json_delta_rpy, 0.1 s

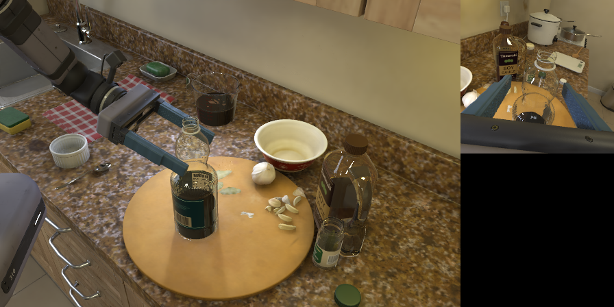R 435 167 206, 84 -41 -34, -43 -90 3, 96. Camera 470 -424 655, 4 79 -61, 100 -4 1

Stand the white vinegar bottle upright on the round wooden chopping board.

{"arm": {"position": {"x": -6.9, "y": 3.5, "z": 11.6}, "rotation": {"roll": 1.4, "pitch": 3.1, "yaw": 0.7}}}
